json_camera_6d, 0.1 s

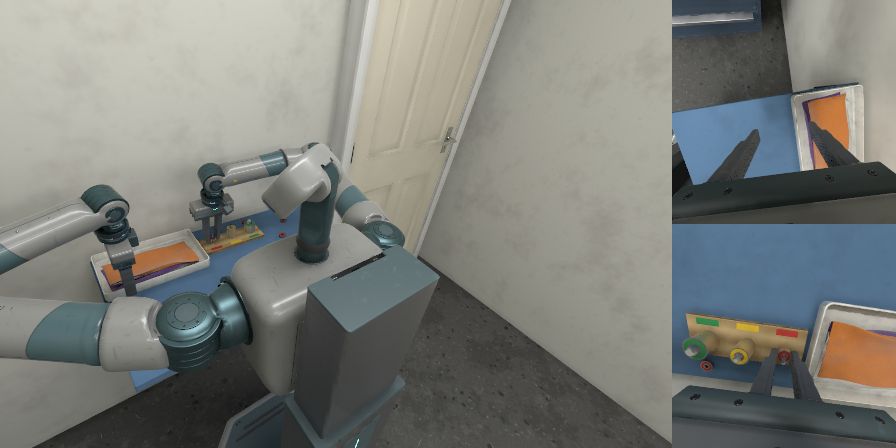R -436 44 1195, -25 71 66, -77 28 -58, 25. L -558 142 901, -24 71 66, -59 -65 47, 90. Base. Camera 1620, 14 -81 -57
{"right": {"position": [-0.436, 0.044, 1.195], "rotation": [0.591, 0.652, -0.475, -0.768, 0.276, -0.578], "gripper": 0.025}, "left": {"position": [-0.558, 0.142, 0.901], "rotation": [-0.768, 0.277, -0.577, -0.591, -0.652, 0.474], "gripper": 0.090}, "base": [0.000, 0.000, 0.000]}

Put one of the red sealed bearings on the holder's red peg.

{"right": {"position": [-0.438, 0.050, 1.201], "rotation": [0.590, 0.654, -0.474, -0.769, 0.275, -0.578], "gripper": 0.019}, "left": {"position": [-0.558, 0.142, 0.902], "rotation": [-0.768, 0.277, -0.577, -0.592, -0.652, 0.475], "gripper": 0.090}, "base": [0.000, 0.000, 0.000]}
